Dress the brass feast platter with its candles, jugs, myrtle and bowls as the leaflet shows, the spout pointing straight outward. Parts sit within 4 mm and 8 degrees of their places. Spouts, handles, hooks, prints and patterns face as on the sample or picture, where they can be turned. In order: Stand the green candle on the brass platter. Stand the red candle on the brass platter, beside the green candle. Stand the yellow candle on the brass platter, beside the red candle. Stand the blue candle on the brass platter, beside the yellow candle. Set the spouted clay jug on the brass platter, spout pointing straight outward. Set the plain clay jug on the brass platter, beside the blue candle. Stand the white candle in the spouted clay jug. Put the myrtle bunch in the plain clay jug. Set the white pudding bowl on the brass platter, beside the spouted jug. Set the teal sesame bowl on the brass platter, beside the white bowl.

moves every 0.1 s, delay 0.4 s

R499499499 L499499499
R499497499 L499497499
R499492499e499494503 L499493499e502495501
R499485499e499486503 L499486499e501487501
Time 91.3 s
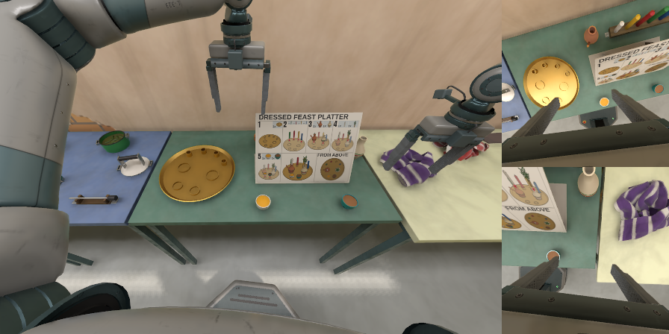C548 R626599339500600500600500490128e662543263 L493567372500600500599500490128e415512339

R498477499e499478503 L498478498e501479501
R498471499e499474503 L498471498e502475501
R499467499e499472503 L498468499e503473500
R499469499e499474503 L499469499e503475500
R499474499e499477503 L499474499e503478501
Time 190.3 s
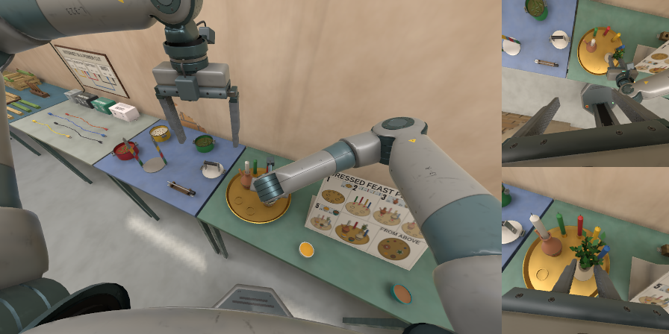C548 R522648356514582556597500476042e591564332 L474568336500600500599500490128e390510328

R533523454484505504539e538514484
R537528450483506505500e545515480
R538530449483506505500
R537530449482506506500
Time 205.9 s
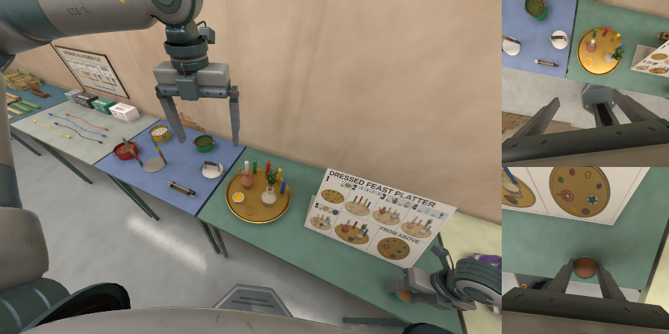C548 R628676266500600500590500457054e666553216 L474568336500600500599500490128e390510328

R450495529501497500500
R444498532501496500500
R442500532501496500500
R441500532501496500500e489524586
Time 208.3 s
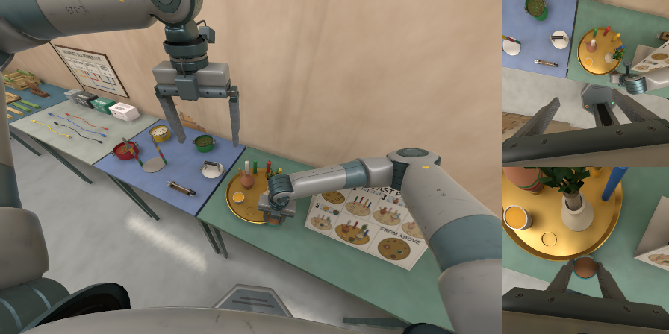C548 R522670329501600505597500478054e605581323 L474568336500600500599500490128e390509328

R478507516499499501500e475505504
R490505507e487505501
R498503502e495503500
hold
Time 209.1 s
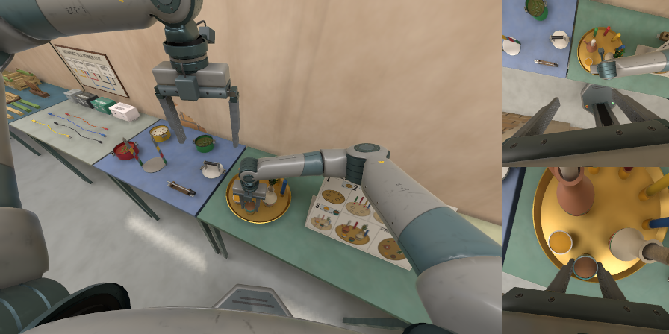C548 R500674345500600500598500482054e580583330 L474568336500600500599500490128e390509328

hold
R502498499
hold
R502499499
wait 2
R501503498
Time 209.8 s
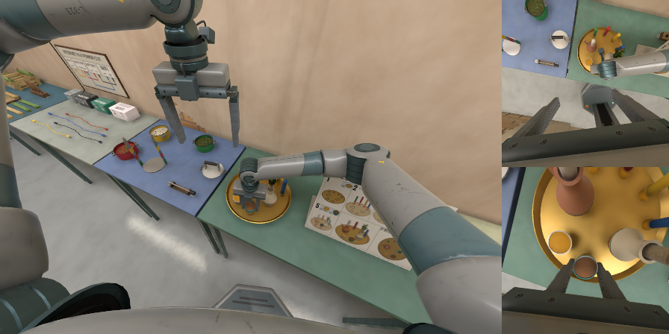C548 R500674345500600500598500482054e580583330 L474568336500600500599500490128e390509328

R501508498
R501512498
R500512499
R500508499
hold
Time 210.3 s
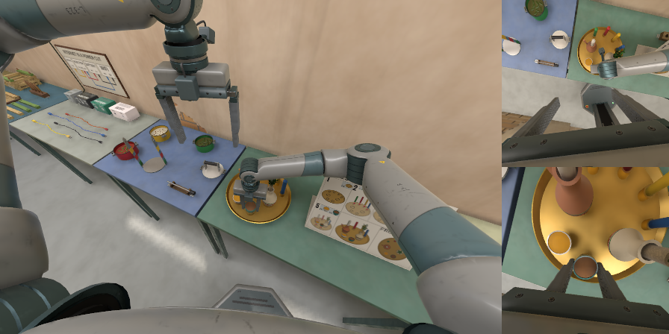C548 R500674345500600500598500482054e581583330 L474568336500600500599500490128e390509328

hold
R501501499500500500515
hold
hold
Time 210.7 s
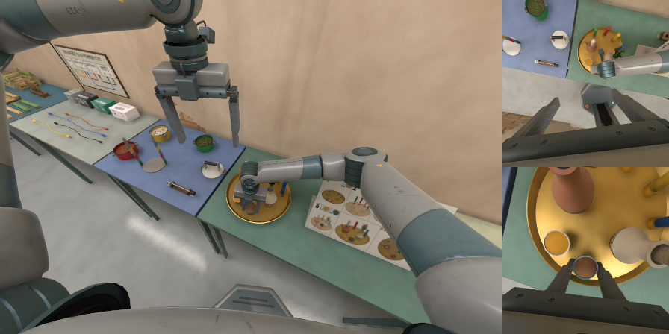C548 R500679345500600500598500482054e580586329 L474568336500600500599500490128e390509328

R501499499
R501497499
R501491499
R501484499
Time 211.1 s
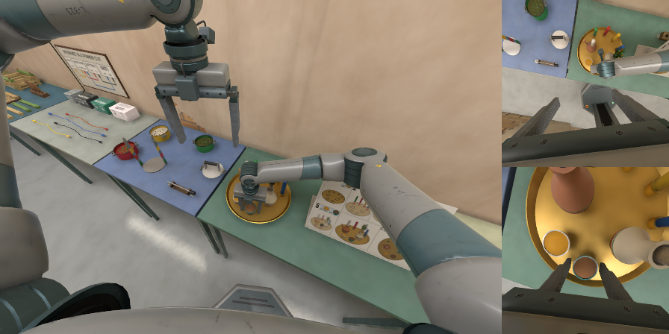C548 R500679345500600500598500482069e580586329 L474568336500600500599500490128e390509328

R502473497
R504466493500500500531
R512465481e517479503
R520468469
R525471459
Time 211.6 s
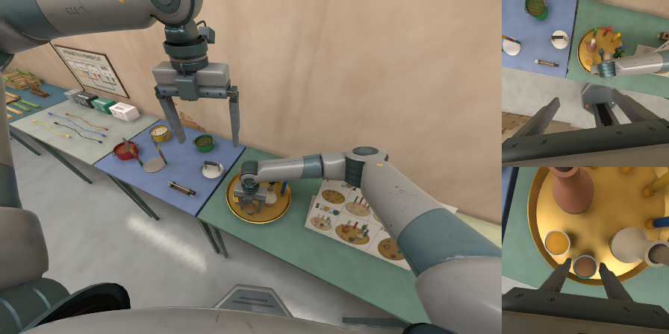C548 R500677345500600500598500482069e580585330 L474568336500600500599500490128e390509328

R527473458
R522478465
R516484475
R508491486
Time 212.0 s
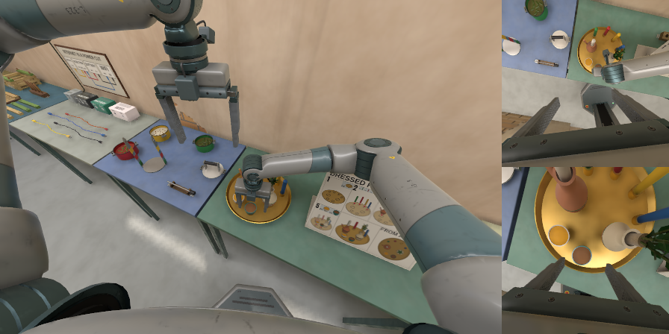C548 R504665339500600500598500482100e586578331 L474568336500600500599500490128e390509327

hold
hold
hold
hold
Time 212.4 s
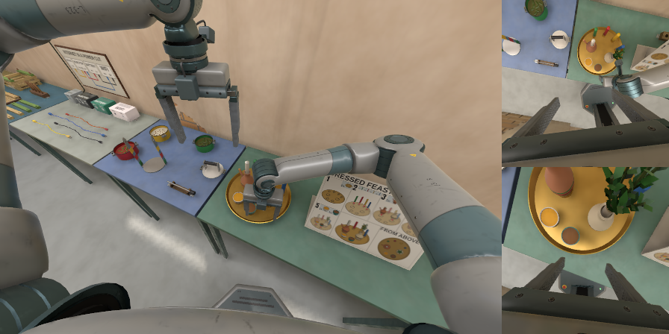C548 R511657327500600500598500482100e595575329 L474568336500600500599500490128e390509328

hold
hold
hold
hold
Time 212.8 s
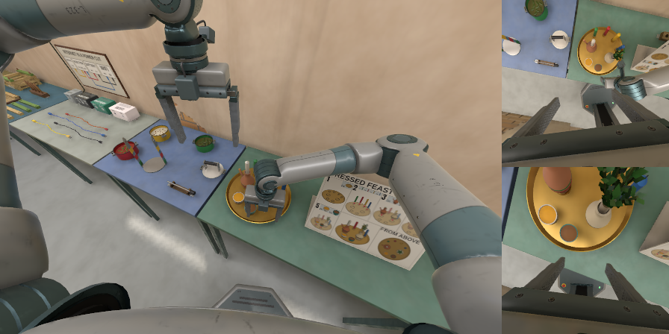C548 R512656326500600500598500482100e596574329 L474568336500600500599500490128e390509328

hold
hold
hold
hold
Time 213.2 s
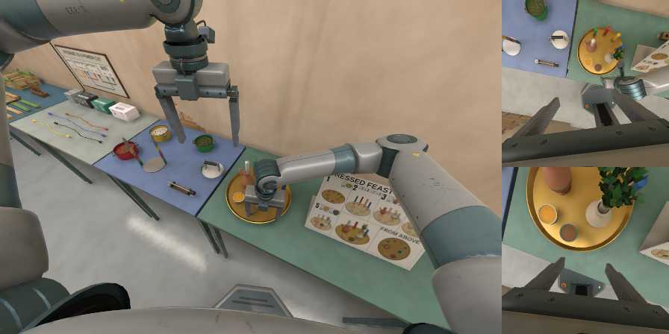C548 R512656326500600500598500482100e595574329 L474568336500600500599500490128e390509328

hold
hold
hold
hold
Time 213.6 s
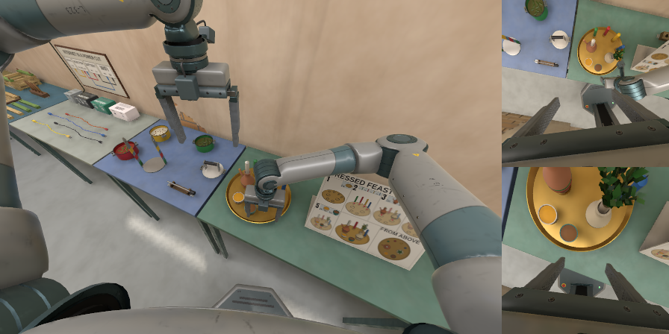C548 R512656326500600500598500482100e595574329 L474568336500600500599500490128e390509328

done
